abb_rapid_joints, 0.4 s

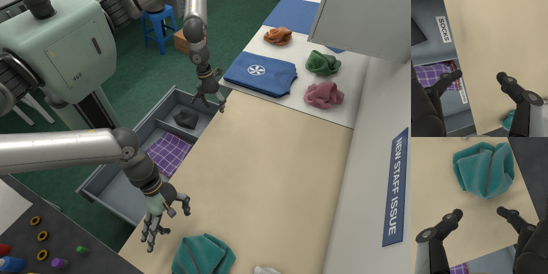R joints 113 36 -125 102 -62 -13 -99, 640 -254 911, 43 -14 -89, -30 -95 1, 58, tips 0 -38 145, 23 102 129, 0 37 146, -23 103 129. L joints 116 44 -120 119 -65 -3 -27, 524 204 921, 25 -4 -97, 95 -17 25, 59, tips 0 39 145, 23 -103 129, 0 -37 146, -23 -103 129. Torso joints 690. Base. Camera 832 -357 1592, -32 49 -81, 87 49 -4
T_ROB_R: MoveAbsJ [112.7,36.1,-125.1,102.0,-61.5,-13.2,-99.2], vmax, fine, tool0;
T_ROB_R: g_MoveTo 58.1;
T_ROB_R: Set_thumb [0.0,-38.4,144.9];
T_ROB_R: Set_index [23.0,102.2,128.9];
T_ROB_R: Set_middle [0.0,37.4,146.3];
T_ROB_R: Set_ring [-23.0,102.5,129.2];
T_ROB_L: MoveAbsJ [115.9,43.8,-119.9,119.5,-64.6,-3.0,-27.0], vmax, fine, tool0;
T_ROB_L: g_MoveTo 58.8;
T_ROB_L: Set_thumb [0.0,39.2,145.0];
T_ROB_L: Set_index [23.0,-102.6,129.1];
T_ROB_L: Set_middle [0.0,-37.3,146.1];
T_ROB_L: Set_ring [-23.0,-102.7,128.8];
Set_torso [689.7];
Set_base [0.0,0.0,0.0];

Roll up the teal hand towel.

T_ROB_R: MoveAbsJ [106.0,32.7,-122.4,88.8,-60.7,-10.2,-104.3], vmax, fine, tool0;
T_ROB_R: g_MoveTo 60.0;
T_ROB_R: Set_thumb [0.0,-39.4,144.9];
T_ROB_R: Set_index [23.0,102.3,128.8];
T_ROB_R: Set_middle [0.0,38.3,146.3];
T_ROB_R: Set_ring [-23.0,102.1,130.1];
T_ROB_L: MoveAbsJ [115.8,43.9,-119.9,119.6,-64.5,-3.1,-27.0], vmax, fine, tool0;
T_ROB_L: g_MoveTo 59.2;
T_ROB_L: Set_thumb [0.0,39.4,144.9];
T_ROB_L: Set_index [23.0,-102.5,129.2];
T_ROB_L: Set_middle [0.0,-37.7,146.2];
T_ROB_L: Set_ring [-23.0,-102.6,129.5];
Set_base [-0.1,0.0,0.0];
